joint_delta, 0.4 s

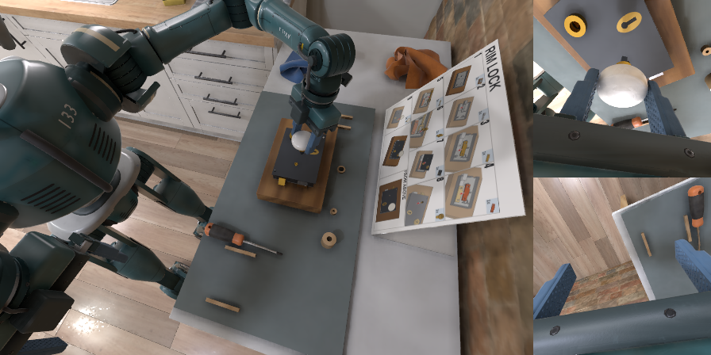R joints 109 41 -70 116 -61 111 -97, 329 -145 295, 0 1 -100, 0 100 1, 110. L joints 100 59 -92 92 -73 97 90, 461 302 161, -12 -17 -98, 82 -57 0, 51. Torso joints 383. Base. Camera 577 -42 656, -27 39 -88, 89 44 -7

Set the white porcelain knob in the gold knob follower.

R501500500499500501500500 L510654505617473450853490 B500500500
